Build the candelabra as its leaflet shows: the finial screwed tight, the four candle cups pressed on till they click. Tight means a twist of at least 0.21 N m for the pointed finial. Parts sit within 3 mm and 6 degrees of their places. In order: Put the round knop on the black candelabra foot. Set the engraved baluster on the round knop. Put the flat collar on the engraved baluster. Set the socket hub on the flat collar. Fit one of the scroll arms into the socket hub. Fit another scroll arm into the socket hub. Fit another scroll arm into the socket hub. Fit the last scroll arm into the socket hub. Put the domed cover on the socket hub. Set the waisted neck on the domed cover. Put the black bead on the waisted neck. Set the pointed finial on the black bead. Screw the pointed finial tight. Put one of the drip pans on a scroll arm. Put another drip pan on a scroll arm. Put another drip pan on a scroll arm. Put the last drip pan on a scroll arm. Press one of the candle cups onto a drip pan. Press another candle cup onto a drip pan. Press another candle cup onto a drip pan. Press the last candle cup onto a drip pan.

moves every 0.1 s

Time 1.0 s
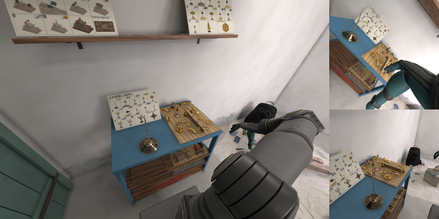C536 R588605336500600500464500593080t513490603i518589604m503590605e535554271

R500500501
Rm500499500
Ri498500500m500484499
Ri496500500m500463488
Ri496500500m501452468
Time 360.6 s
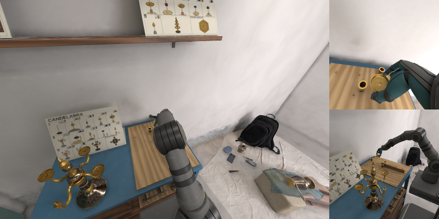C536 R481641400458591505511499599031t513508605i513567605m505537554e504565302

R475462437499485500500
R475462437499485500500
R476462437499485500500
R475462438499485500500
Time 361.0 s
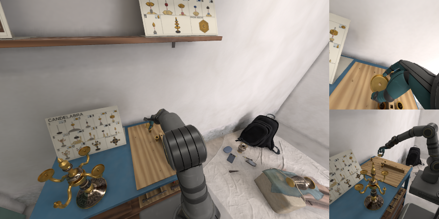C536 R474630381458591499495499600031t513508605i513567605m505538552e512556286

R475463438499485500500
R474464438499485500500
R472466437500485500500
R470468437500485500500
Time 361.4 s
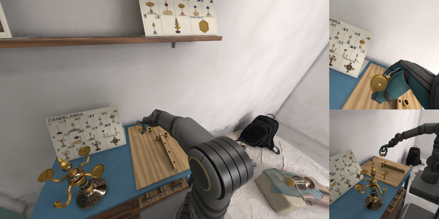C536 R465619362458591492480500598031t512508605i513567605m505538552e526552274

R467472437500485500500
R465475437500485500500
R462479437499485500500
R460482437499485500500
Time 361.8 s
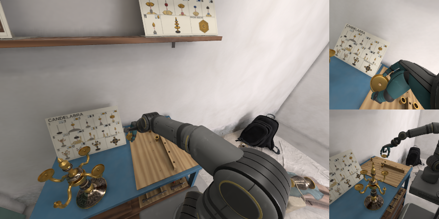C536 R455611342460591486465499593031t512508605i513567605m505538552e535552268

R458486437499485500500t502512499
R456490438500485500500
R455493439500485500500
R453496439500485500500
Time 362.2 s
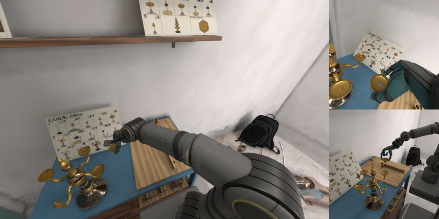C536 R442608323463591480450499587031t513508605i513567605m505538552e537553266

R452499440499485500500
R452500440499486500500
R452501440499486501500
R452501440500485501500
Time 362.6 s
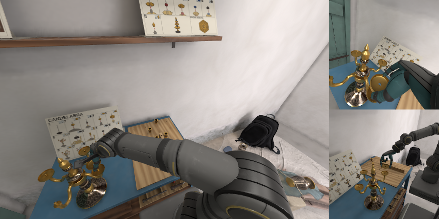C536 R427608304467591474438500578031t514508605i513567605m505538552e531552267

R452501441500485501500
R452501442500485501500
R457504448499487500500
R464510456499490500500
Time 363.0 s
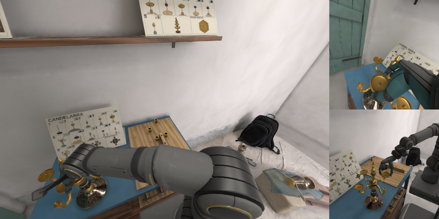C536 R412607287472591469426499567031t514508605i513567605m505538552e523551271

R475511469499493500500
R486509482
hold
hold
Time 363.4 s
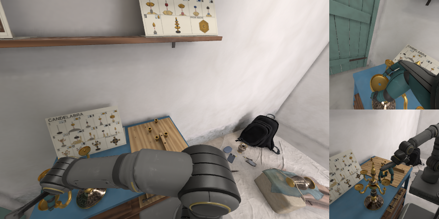C536 R406610279474591467422500562031t514508605i513567605m505538552e517551272

hold
R501500501500500501500
hold
hold
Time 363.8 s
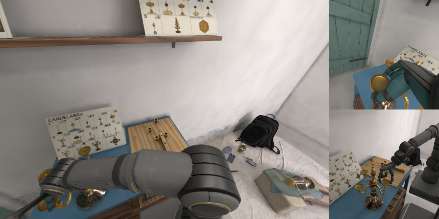C536 R406610278473591467422499562031t514508605i513567605m505538552e517551272

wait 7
R500500501
R500502502
R500505502
R500506502
R500507502
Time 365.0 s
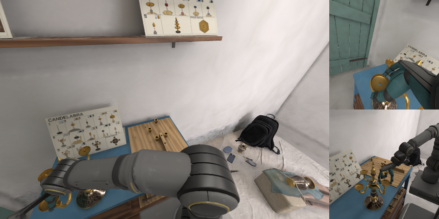C536 R406612279473591467422499562031t514508605i513567605m505538552e516551272

R499507502
R499507503
R500507503
R500507503
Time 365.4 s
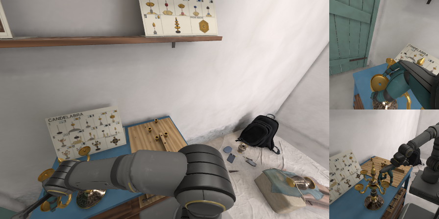C536 R405614279473591467422499562031t514508605i513567605m505538552e515551273

R500507502
R500507502
R500507501
R500507501
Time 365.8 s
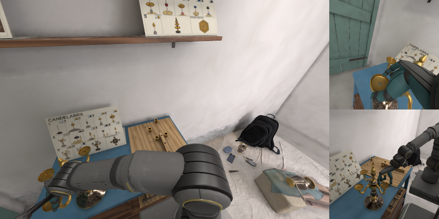C536 R405616280473591467422499562031t514508605i513567605m505538552e514552273

R500507501
R501507501
R501507501
R501506501
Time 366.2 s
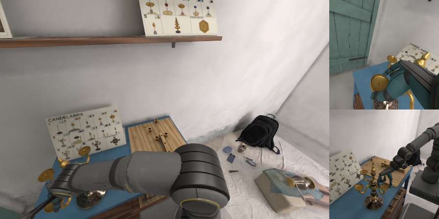C536 R405619280473591467422499562031t514508605i513567605m505538552e514552273

R501505501
R501504501
R501504501
hold
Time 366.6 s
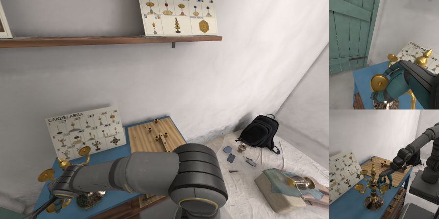C536 R405621280473591467422499562031t514508605i513567605m505538552e513552273

Rt500512499
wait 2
Rt499506500i500493500
Rt500501500i500499500
Rt500499500i500501500
Rt500498500i500502500
Rt500498500i500502500
Rt500497500i500502500
Rt500493500i500508500m500499503
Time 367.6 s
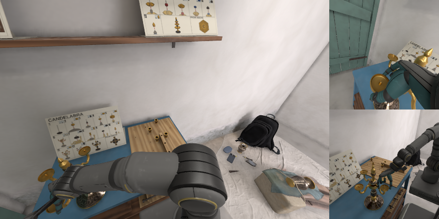C536 R405621280473591467422499562036t514505605i513570605m505538552e513552273

Rt499495500m500500505
Rm500500505
Rm500500505
R504492503m500500504
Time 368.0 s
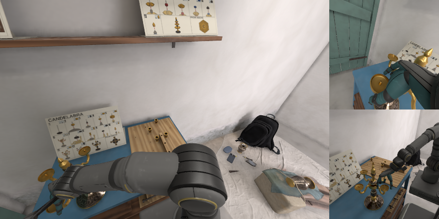C536 R405621280473591467422499562044t513501605i513577606m505537559e513552273

R510476509501501499500m500499504
R522466518502501499500m500499503
R537467529504502498500
R549475539504503498500
